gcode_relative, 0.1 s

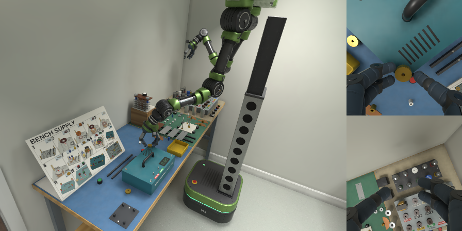R 534 -265 1243, 37 -4 -93, -26 -96 -6, 42, tips 0 -30 145, 12 29 147, -12 29 146. L 331 626 901, 0 -1 -100, 72 69 0, 28, tips 0 23 145, 12 -22 147, -12 -21 146. Base. Camera -145 1382 1556, 37 -81 -46, -88 -46 9

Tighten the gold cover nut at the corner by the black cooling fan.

T1 G91 G1 X0.0 Y0.0 Z0.0 A0.0 B0.0 C0.0 S41.6
T2 G91 G1 X0.0 Y0.0 Z0.0 A0.0 B0.0 C0.0 S28.0
